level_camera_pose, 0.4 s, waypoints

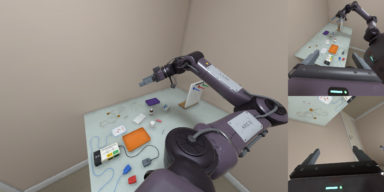R -3 224 511, -90 44 4, -15 -21 -97, 110. L -341 129 110, 60 49 63, 73 -1 -69, 110. Base. Camera 654, 0 53 85, 100 0 0
R499556378410544504485479403110 L415532278560549563573499431110 B500500500

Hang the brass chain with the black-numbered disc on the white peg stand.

B487397627
